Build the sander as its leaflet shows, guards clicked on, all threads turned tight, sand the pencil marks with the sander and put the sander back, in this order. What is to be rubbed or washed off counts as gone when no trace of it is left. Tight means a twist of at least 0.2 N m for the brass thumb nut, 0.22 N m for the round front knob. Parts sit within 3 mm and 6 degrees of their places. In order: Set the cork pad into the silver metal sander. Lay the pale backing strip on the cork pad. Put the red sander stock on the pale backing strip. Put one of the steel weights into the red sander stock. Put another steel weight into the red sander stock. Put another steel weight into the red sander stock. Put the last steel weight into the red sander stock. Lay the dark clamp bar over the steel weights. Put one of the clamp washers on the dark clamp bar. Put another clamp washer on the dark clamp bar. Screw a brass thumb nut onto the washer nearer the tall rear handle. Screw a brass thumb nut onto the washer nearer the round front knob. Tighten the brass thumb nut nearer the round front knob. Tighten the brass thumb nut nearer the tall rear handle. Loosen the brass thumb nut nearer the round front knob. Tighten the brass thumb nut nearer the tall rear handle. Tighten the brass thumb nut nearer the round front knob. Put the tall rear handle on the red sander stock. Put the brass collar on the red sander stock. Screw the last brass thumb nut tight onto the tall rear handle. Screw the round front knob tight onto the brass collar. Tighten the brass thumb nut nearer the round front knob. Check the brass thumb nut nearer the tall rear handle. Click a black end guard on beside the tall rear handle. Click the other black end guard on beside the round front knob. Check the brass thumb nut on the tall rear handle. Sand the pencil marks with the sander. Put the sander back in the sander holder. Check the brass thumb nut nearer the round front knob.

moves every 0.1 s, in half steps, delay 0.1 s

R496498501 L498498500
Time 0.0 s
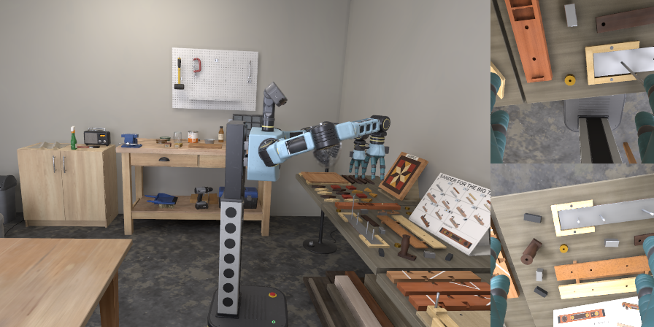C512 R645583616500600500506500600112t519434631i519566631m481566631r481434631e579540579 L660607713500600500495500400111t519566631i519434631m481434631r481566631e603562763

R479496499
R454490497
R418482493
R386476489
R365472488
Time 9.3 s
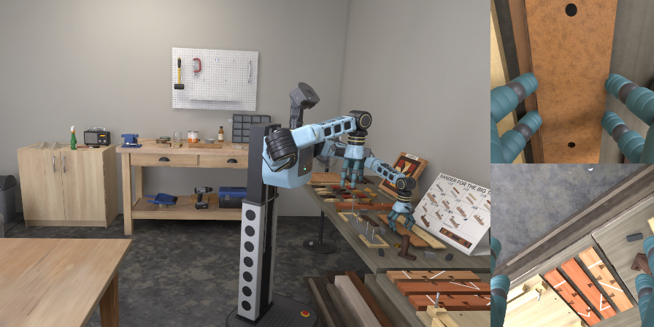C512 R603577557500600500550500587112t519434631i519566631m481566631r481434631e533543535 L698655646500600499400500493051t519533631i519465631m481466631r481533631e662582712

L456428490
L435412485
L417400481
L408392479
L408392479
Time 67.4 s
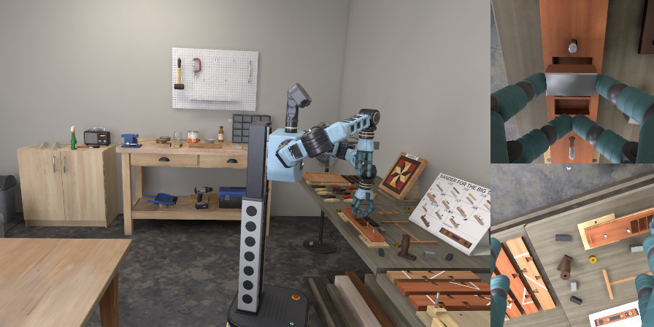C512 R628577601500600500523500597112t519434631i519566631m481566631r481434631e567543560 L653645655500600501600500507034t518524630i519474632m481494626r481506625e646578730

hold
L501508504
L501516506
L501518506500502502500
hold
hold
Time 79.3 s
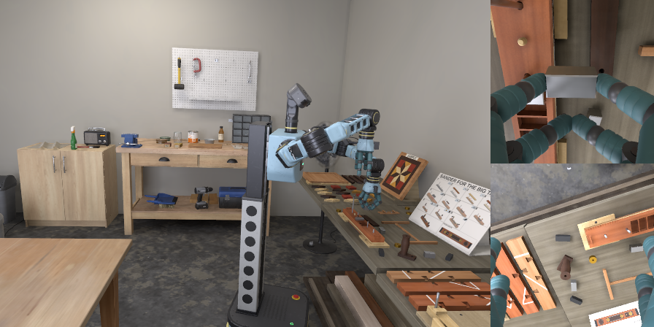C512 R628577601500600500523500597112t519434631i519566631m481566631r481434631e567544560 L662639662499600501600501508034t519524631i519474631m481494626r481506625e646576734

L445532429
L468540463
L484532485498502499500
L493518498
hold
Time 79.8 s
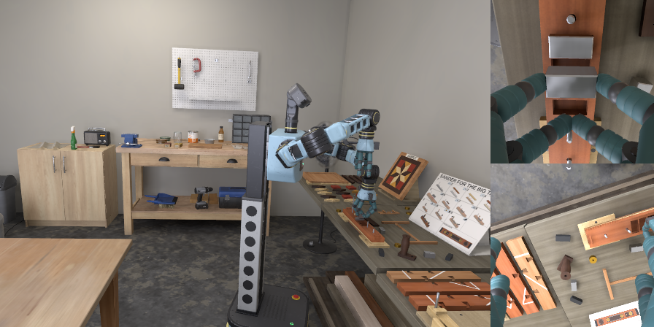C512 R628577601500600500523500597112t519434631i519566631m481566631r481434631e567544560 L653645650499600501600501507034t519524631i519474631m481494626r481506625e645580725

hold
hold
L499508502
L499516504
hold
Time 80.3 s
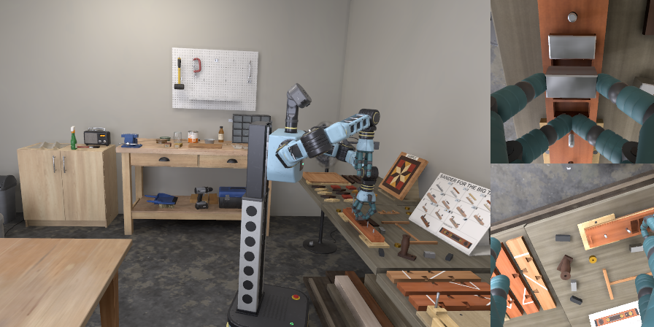C512 R628577601500600500523500597112t519434631i519566631m481566631r481434631e567544560 L653647650500600500600500507034t519524631i519474631m481494626r481506625e645580725

L499508502
hold
hold
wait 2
L499502502498500500500
L501506504
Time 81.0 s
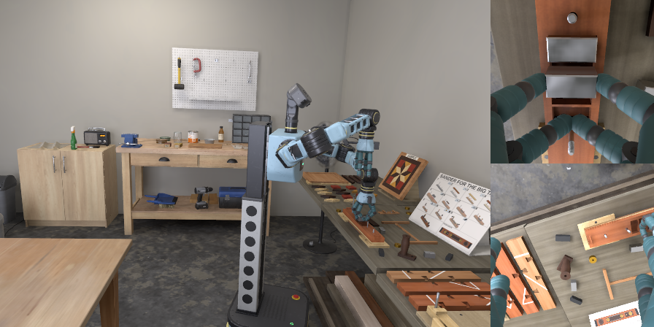C512 R628577601500600500523500597112t519434631i519566631m481566631r481434631e567544560 L653648650500600500600500507034t519524631i519474631m481494626r481506625e644581725

L499510504
L499510504
L499510502
L499510502
L498510500
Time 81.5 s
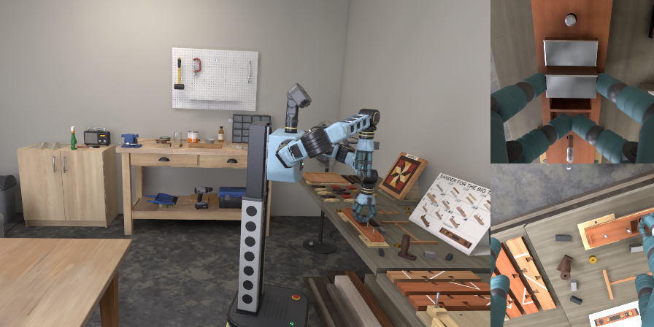C512 R628577601500600500523500597112t519434631i519566631m481566631r481434631e567544560 L654650650499600499600501507034t519524631i519474631m481494626r481506625e644582725

L499510502
L499508502
L499498502
hold
hold
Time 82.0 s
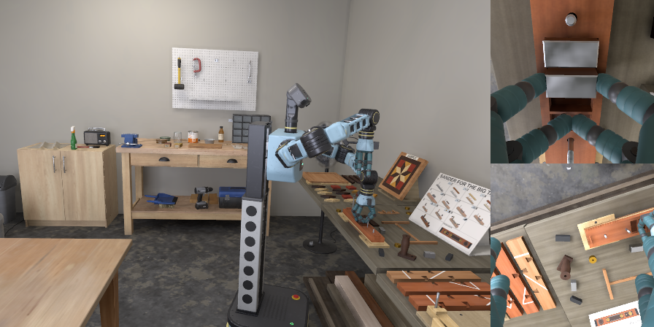C512 R628577601500600500523500597112t519434631i519566631m481566631r481434631e567544560 L654651650500600500600500507034t519524631i519474631m481494626r481506625e644583725

hold
hold
hold
L499500502
L499504502
L497506503
L499498502
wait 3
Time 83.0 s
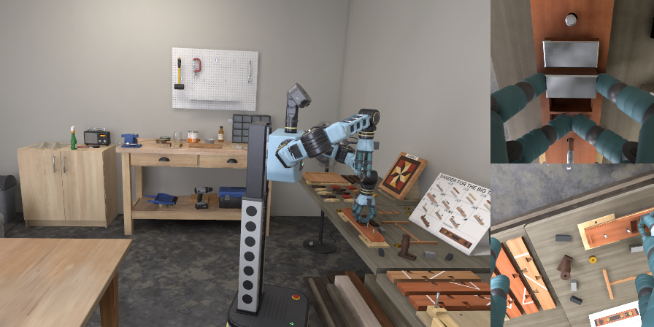C512 R628577601500600500523500597112t519434631i519566631m481566631r481434631e567544560 L654651650499600500600501507034t519524631i519474631m481494626r481506625e644583725

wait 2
Lt500484495i500525492m500505498r500495498
Lt500493498i500512497m500502499r500498499
Lt500501500i500499500m500499500r500501500
Lt500503500i500498500m500497500r500503500
Lt500504500i500496500m500496500r500504500
Lt500510500i500490500m500482503r500518503
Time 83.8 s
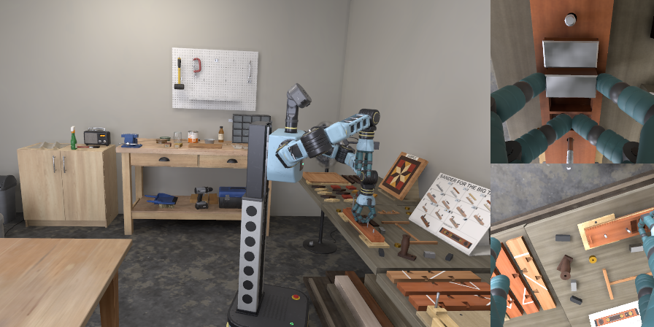C512 R628577601500600500523500597112t519434631i519566631m481566631r481434631e567544560 L654651650499600500600501507038t519527631i519472631m481492626r481508626e644583725

Lm500480504r500520504
Lt500504500i500496500m500481504r500519504
Li500501500m500487503r500513503
hold
hold
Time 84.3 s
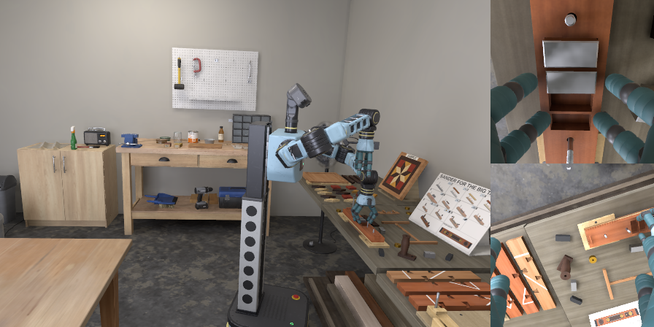C512 R628577601500600500523500597112t519434631i519566631m481566631r481434631e567544560 L654651650499600500600501507052t519534631i519465631m481470630r481530630e644583725

Lm500498500
Lr500502500
Lm500499500r500501500
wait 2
L499492502
L499482502
L499468502
L497456505
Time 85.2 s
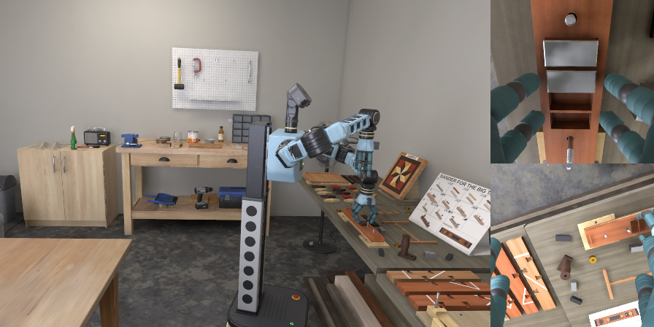C512 R628577601500600500523500597112t519434631i519566631m481566631r481434631e567544560 L654649650499600499600501507051t519534631i519466631m481467631r481533631e644582726

L496442517
L497428536
L495406561
L493382580
L492366595e507436587
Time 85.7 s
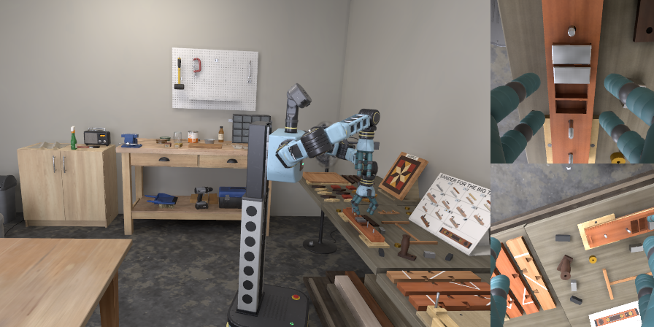C512 R628577601500600500523500597112t519434631i519566631m481566631r481434631e567544560 L653636656500600499600500507051t519533631i519466631m481467631r481533631e646575734

L492356601
L493352605
L493352607
L496354610
L499356614e470430586
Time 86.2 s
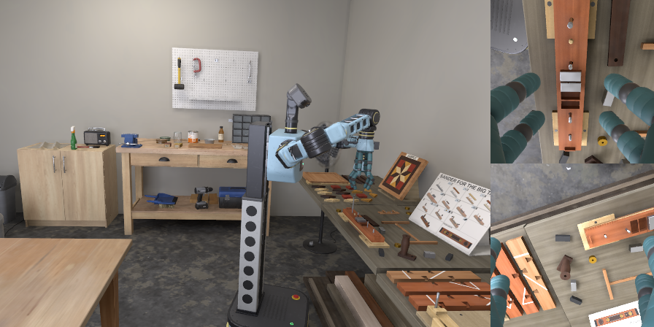C512 R628577601500600500523500597112t519434631i519566631m481566631r481434631e567544560 L652608675500600498600500507051t519533631i519466631m481467631r481533631e645563753

L501360619e458418589
L504364623e446410590
L508366626502500501500e437418588
L511370629e431426581
L515378634e426438576
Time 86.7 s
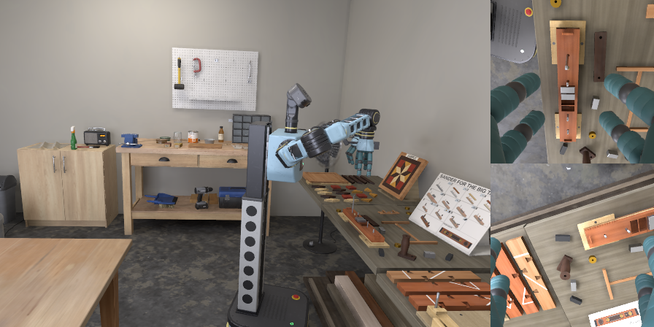C512 R628577601500600500523500597112t519434631i519566631m481566631r481434631e567544560 L653581698500600499600500507051t519533631i519466631m481467631r481533631e634548772

L515398636e423450573
L513460618502500500500e434484568
L508524591e451514560
L505562554
L502564526
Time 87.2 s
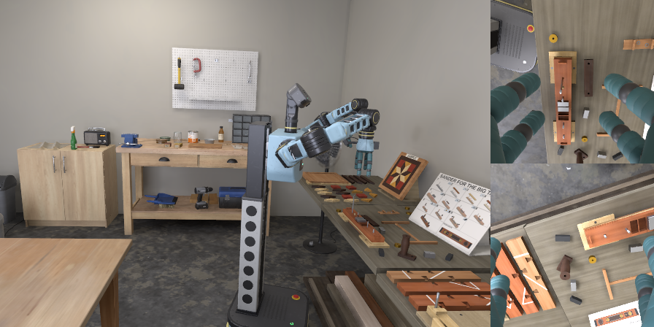C512 R627576601500600500523500597112t519434631i519566631m481566631r481434631e567544560 L656570721500600499600500507051t519533631i519466631m481467631r481533631e622545785

L499542511
hold
L496506501
hold
hold
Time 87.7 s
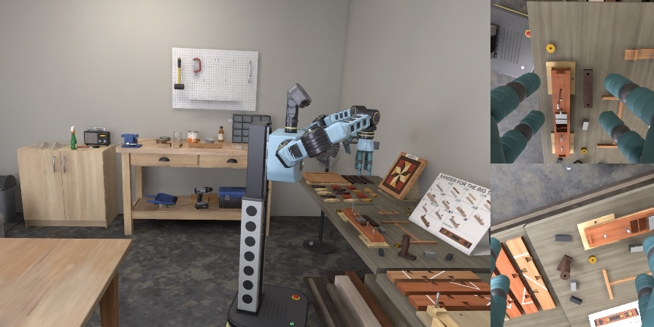C512 R628577601500600500523500597112t519434631i519566631m481566631r481434631e567544560 L657577723500600500600500507051t519533631i519466631m481467631r481533631e622547787

hold
B500497504
B502490517
B504480535
B507471552
B508465561
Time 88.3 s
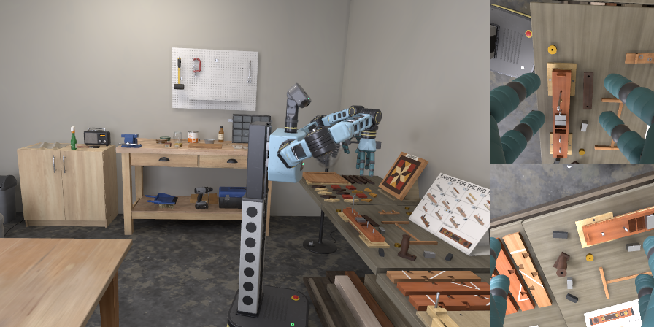C512 R633576602500600500516500599112t519434631i519566631m481566631r481434631e578544555 L654578726500600500599500514051t519533631i519466631m481467631r481533631e612547785

B509463564
B508465560
B506471550
B504481534
B502492515
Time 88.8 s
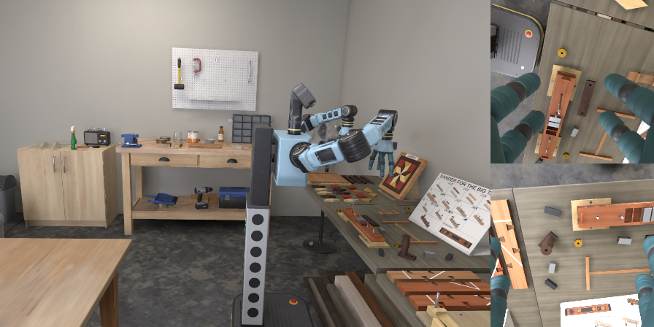C512 R649577602500600500495500600112t519434631i519566631m481566631r481434631e603544547 L644577727500600500594500534051t519533631i519466631m481467631r481533631e592547780

hold
hold
hold
hold
hold
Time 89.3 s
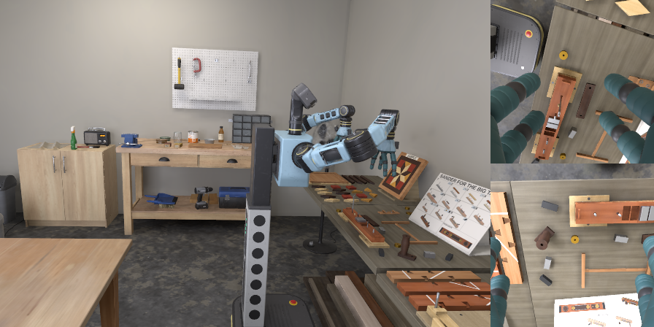C512 R650576604500600500494500600112t519434631i519566631m481566631r481434631e604544547 L643577729500600500594500535051t519533631i519466631m481467631r481533631e591547780

R510524514500502500500t500512500i500488500m500488500r500512500
R523552534
R539590556500506500500t500511500i500489500m500489500r500511500
R551616574500508500500t500510499i500490499m500490499r500510499
R560634584502508500500t500511500i500490500m500490500r500511500
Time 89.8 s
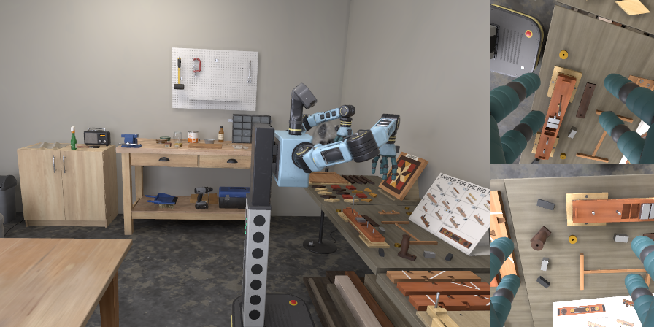C512 R654585609499600500496500600091t519446631i519554632m481554632r481446632e610544550 L643577729500600500594500535051t519533631i519466631m481467631r481533631e592547779

R563644589501508498500t500511500i500489500m500489500r500511500e580518567
R564648591501508498500t500512500i500489500m500489500r500511500
R564648591501508498500t500505500i500489500m500489500r500510500
R564648591501510498500t500505500i500496500m500496500r500504500
R563648589503508495500t500503500i500496500m500496500r500504500
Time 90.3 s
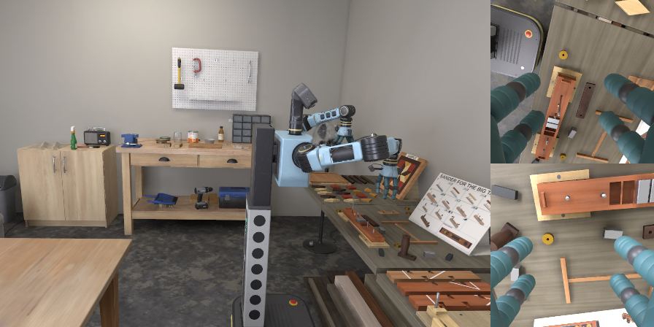C512 R667613626498600499502501600062t519461631i519539631m481539631r481461631e627550566 L643577729500600500594500535051t519533631i519466631m481467631r481533631e592547779

R561642588503508495500t500508499i500490499m500490499r500510499
R557632581503508495500t500501500i500498500m500498500r500503500
R545608567t500508499i500487498m500487498r500513498
R533580550t500497500i500503500m500503500r500497500
R520548530i500503500m500503500
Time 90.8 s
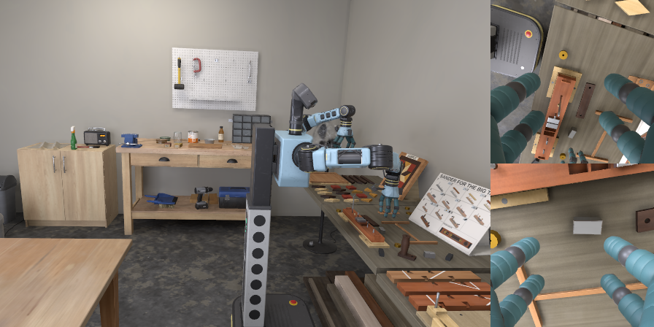C512 R679639642498600499507501600046t519468631i519531631m481531631r481469631e637562584 L643577729500600500594500535051t519533631i519466631m481467631r481533631e591547780

R509522512501502498500
R503506503501502498500
hold
hold
hold
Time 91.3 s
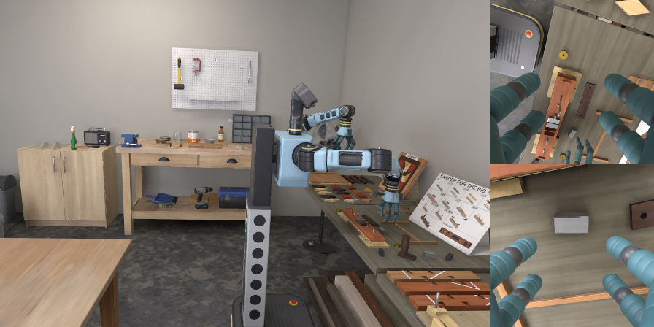C512 R681644645500600500508500600055t519464631i519536631m481536631r481464631e638564586 L643577729500600500594500535051t519533631i519466631m481467631r481533631e591547780

hold
hold
R499500496
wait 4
R498522499
R496546499
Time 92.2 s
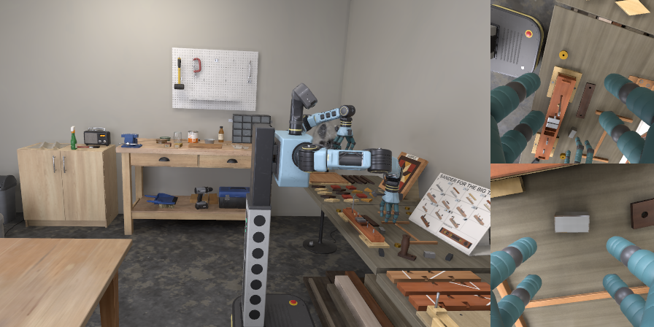C512 R681644644500600500508500600056t519464631i519536631m481536631r481464631e638564586 L643577729500600500594500535051t519533631i519466631m481467631r481533631e591547780

R496562499
R496564499
R496558499
R498550499
R498534499
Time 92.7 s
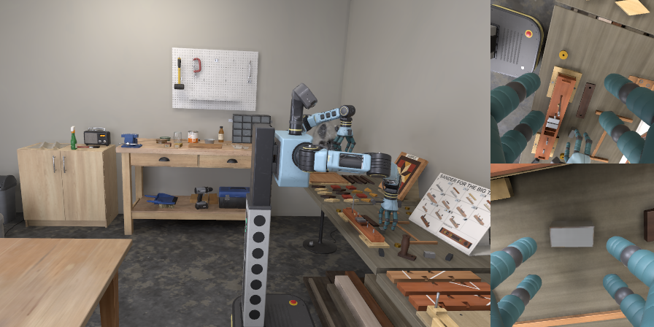C512 R681655645499600500508500600056t519464631i519536631m481536631r481464631e638570589 L643577729500600500594500535051t519533631i519466631m481467631r481533631e591547780

hold
hold
hold
hold
Rt500506500i500494500m500494500r500506500
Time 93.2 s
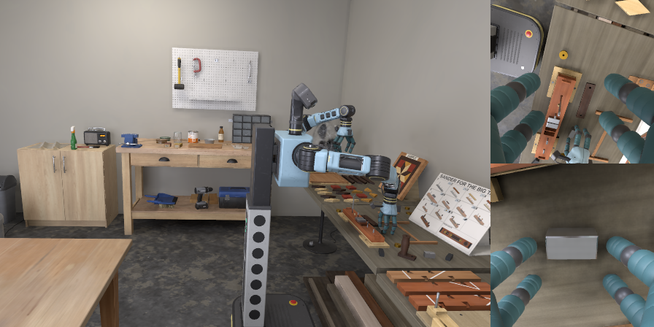C512 R681659645500600500508500600056t519464631i519536631m481536631r481464631e638572589 L643577729500600500594500535051t519533631i519466631m481467631r481533631e591547780

Rt500512500i500488500m500488500r500512500
Rt500512500i500488500m500488500r500512500
Rt500512500i500488500m500488500r500512500
Rt500501500i500498500m500498500r500502500
Rt500505498i500489497m500492497r500508497
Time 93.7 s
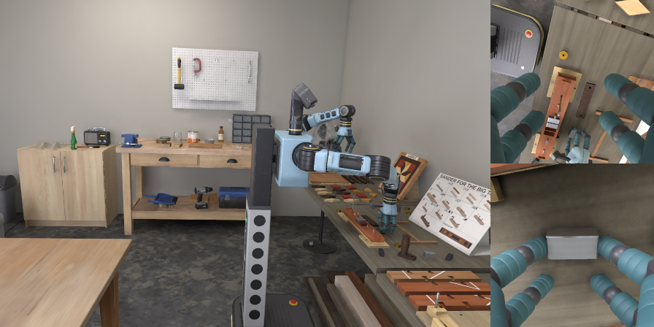C512 R681659644500600500508500600036t519474632i519527632m481523631r481477631e638572589 L643577729500600500594500535051t519533631i519466631m481467631r481533631e591547780

Rt500511496i500480493m500485494r500515494
Rt500515495i500475491m500480492r500520492
Ri500477491m500485494r500515494
Rt500518495i500473491m500489496r500511496
Ri500473490m500494498
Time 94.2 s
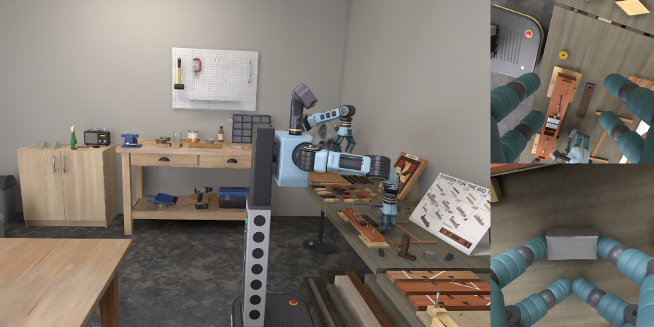C512 R681659645500600500508500600034t519475630i519525631m481506625r481494625e638572589 L643577729500600500594500535051t519533631i519466631m481467631r481533631e591547780

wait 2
R498490499
R498480499
R498468499e499476496
R498458499500498500500
R498456499500482500500
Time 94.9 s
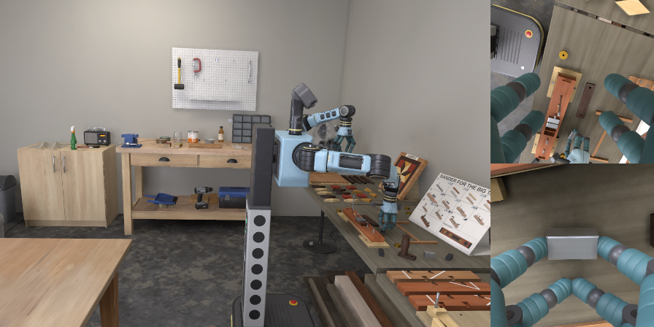C512 R681655645500600500508500600034t519475631i519525631m481506625r481494625e638569588 L643577729500600500594500535051t519533631i519466631m481467631r481533631e591547780

R496460499500460500500
R487464497500432500500
R476466494500408500500
R467466492500392500500
R461468491500382500500
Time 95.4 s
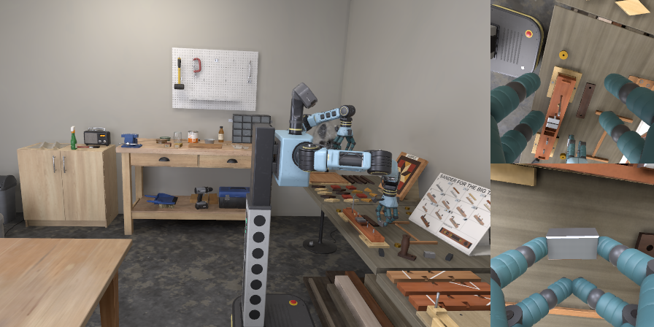C512 R678648644500600500464500593034t519475631i519525631m481506625r481494625e637565585 L643577729500600500594500535051t519533631i519466631m481467631r481533631e591547780

R459468492500380500500
R459470492498378500500
R457470492498378500500
R457470492498376500500
R457470492498376500500
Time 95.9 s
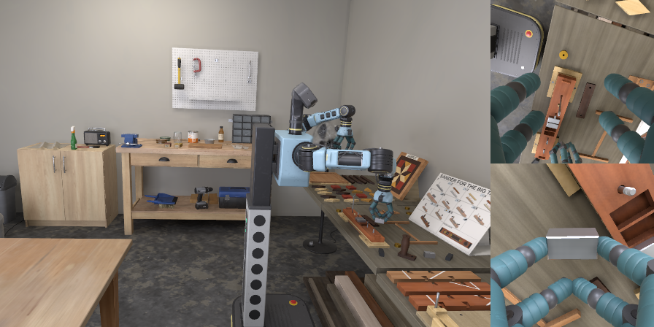C512 R670642643501600500407501535034t519475631i519525631m481506625r481494625e635562579 L643577729500600500594500535051t519533631i519466631m481467631r481533631e591547780

R459472492500376502500e491486482
R459474492500378502500e492486483
R461476493499378502500e492488485
R464478495498378500500e492490485
R468482497500378500500e493492487
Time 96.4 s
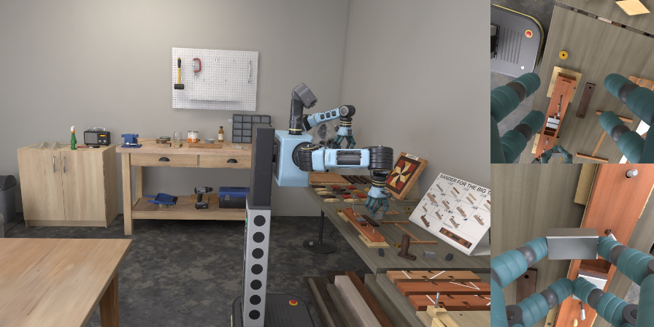C512 R662637641500600500411500454034t519475631i519525631m481506625r481494625e633559574 L643577729500600500594500535051t519533631i519466631m481467631r481533631e591547780

R471484499500376500500
R473486500500376500500
R476488502500376500500
R478490503500378500500
R483494504498378500500
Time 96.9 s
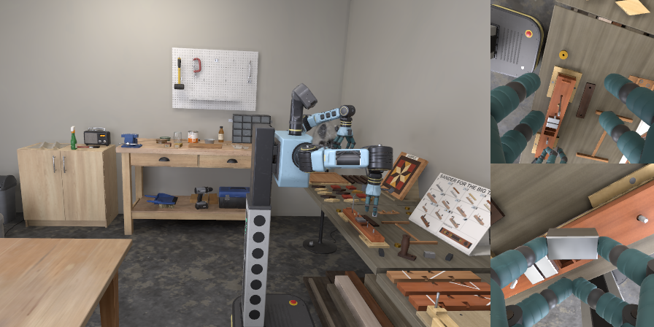C512 R657635642501600500476500403034t519475631i519525631m481506625r481494625e632559572 L643577729500600500594500535051t519533631i519466631m481467631r481533631e591547779

R483498504498378500500e503502505
R485500506500378500500e504502507
R487504505500378500500e503504505
R489510505500378500500e503508505
R489516505500376500500e503510505
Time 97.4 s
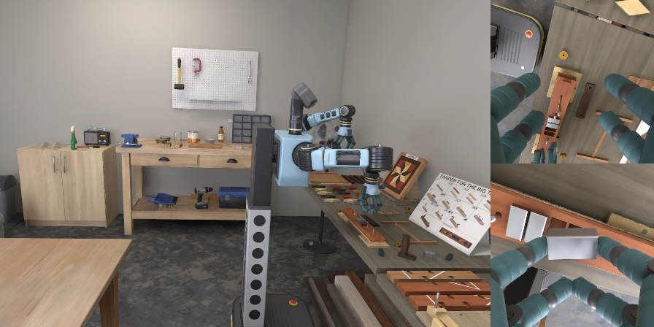C512 R655635643501600500556499417034t519475631i519525631m481506625r481494625e633559573 L643577729500600500594500535051t519533631i519466631m481467631r481533631e591547780

R490526502500376500500e503512505
R492534502500378500500
R494540499500388500500
R496540499500402500500
R498532499500424500500
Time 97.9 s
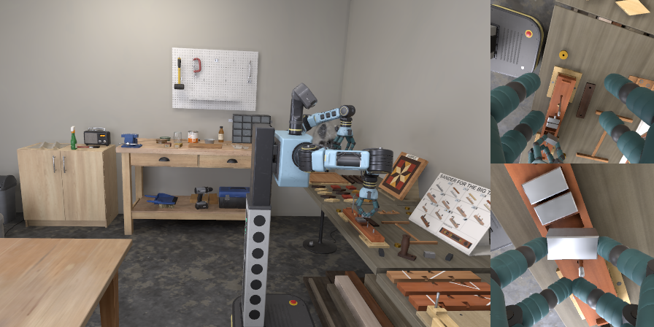C512 R654642644500600500599499483034t519475631i519525631m481506625r481494625e633562574 L643577729500600500594500535051t519533631i519466631m481467631r481533631e591547780

R498524499500448500500
R498512500502470500500
hold
R498500499
hold
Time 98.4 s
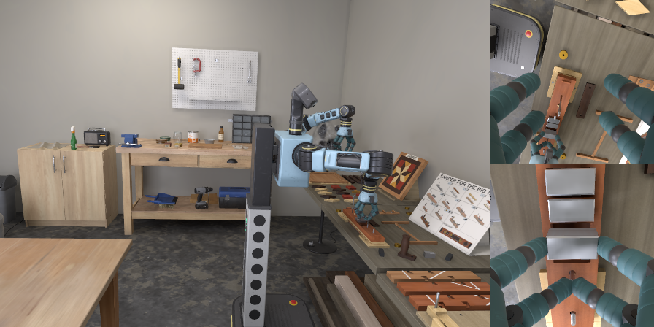C512 R654645644500600500600499507034t519475631i519525631m481506625r481494625e634564574 L643577729500600500594500535051t519533631i519466631m481467631r481533631e591547780

hold
R498498499500500500500
R498504499
R498514499
R499518496
hold
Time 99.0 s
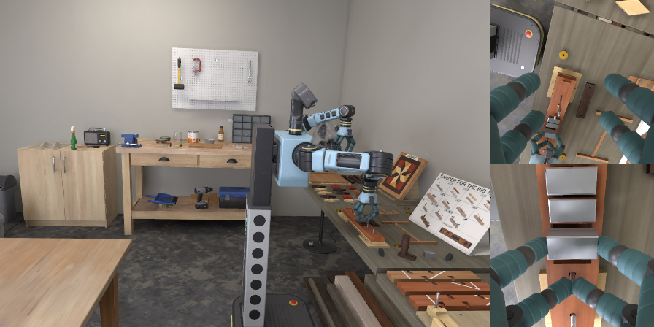C512 R654647644500600500600500507034t519475631i519525631m481506625r481494625e634565575 L643577729500600500594500535051t519533631i519466631m481467631r481533631e591547780

hold
R498500499
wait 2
R498500500
R498504500
R498508500
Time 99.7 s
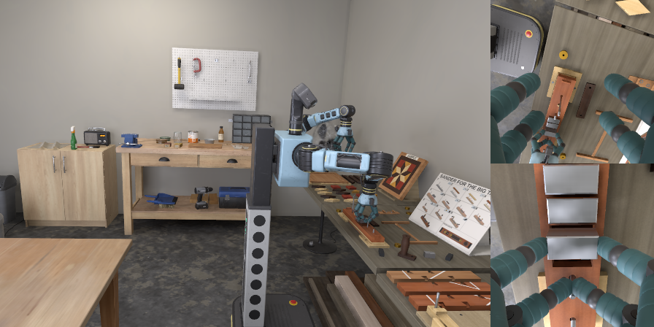C512 R654648644500600500600500507034t519475631i519525631m481506625r481494625e634566575 L643577729500600500594500535051t519533631i519466631m481467631r481533631e591547780

R498510499
R498510499
R498510499
R498510499
R498512499
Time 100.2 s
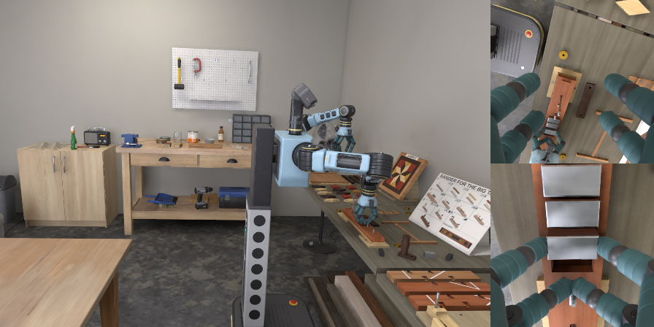C512 R654650644500600500600500507034t519475631i519525631m481506625r481494625e634567575 L643577729500600500594500535051t519533631i519466631m481467631r481533631e591547780

hold
R498498499
hold
hold
hold
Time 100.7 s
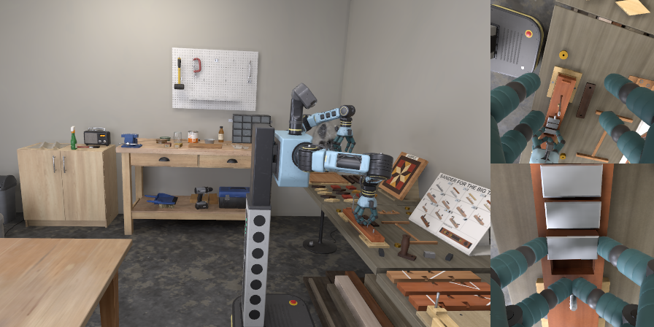C512 R654651644501600500600499507034t519475631i519525631m481506625r481494625e634567575 L643577729500600500594500535051t519533631i519466631m481467631r481533631e592547779

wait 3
R500500498500500502500
R500504498
R500506498
R498498499
hold
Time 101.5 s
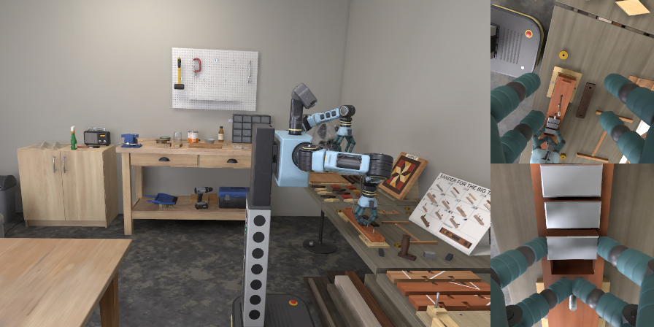C512 R654651644500600501600500507034t519475631i519525631m481506625r481494625e634567575 L643577729500600500594500535051t519533631i519466631m481467631r481533631e591547780

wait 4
Rt500516495i500475491m500495498r500505498
Rt500507498i500489497m500498499r500502499
Rt500499500i500501500m500501500r500499500
Rt500497500i500503500m500503500r500497500
Rt500496500i500504500m500504500r500496500
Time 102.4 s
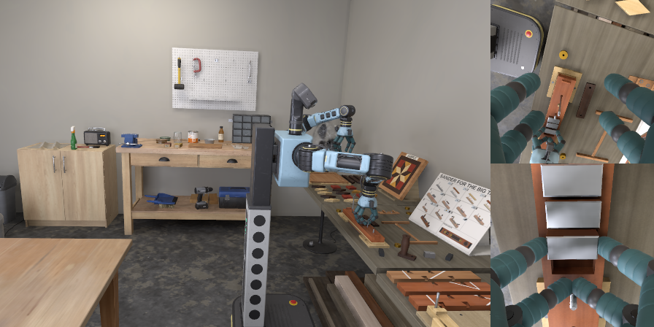C512 R654651644500600500600500507037t519474631i519527631m481507626r481493626e634567575 L643577729500600500594500535051t519533631i519466631m481467631r481533631e591547780

Rt500490500i500509500m500518503r500483503
Rt500492500m500520504r500480504
Rt500497500i500503500m500519504r500481504
Rm500513503r500487503
hold
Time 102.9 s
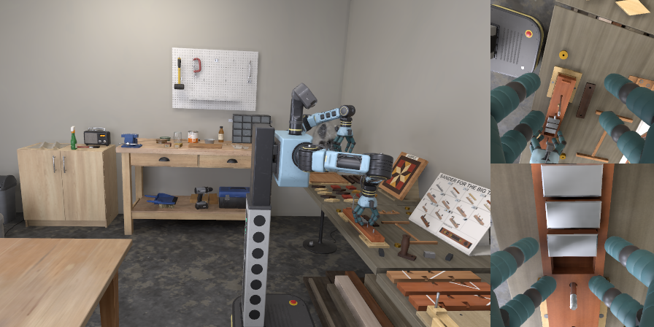C512 R654651644500600500600500507052t519466631i519534631m481527630r481473630e634567575 L643577729500600500594500535051t519533631i519466631m481467631r481533631e591547780

Rr500496501
Rm500502501r500497501
hold
Rm500501500r500499500
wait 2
R500492498t500497500i500503500m500504500r500497500
R500482498
R498468499m500503500r500497500
